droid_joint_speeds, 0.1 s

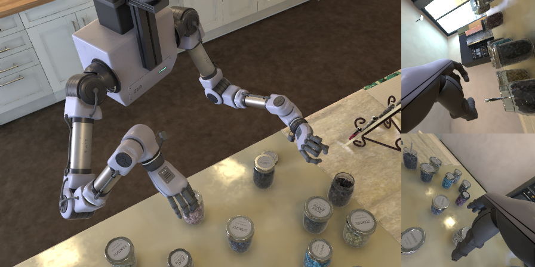R joints 27 41 132 -136 111 -151, 423 -257 299, 0 0 -100, 100 0 0, 96, tips 15 -12 123, 26 105 124, 5 106 125, -16 106 122, -40 102 103. L joints 13 10 98 77 -34 -126, 666 210 196, 99 3 -16, -8 93 -36, 24, tips 15 -20 109, 23 -74 110, 5 -43 74, -11 -40 66, -27 -38 59. Torso joints 590. Base. Camera 954 -699 1335, -46 48 -75, 77 63 -6

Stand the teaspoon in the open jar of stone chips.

done
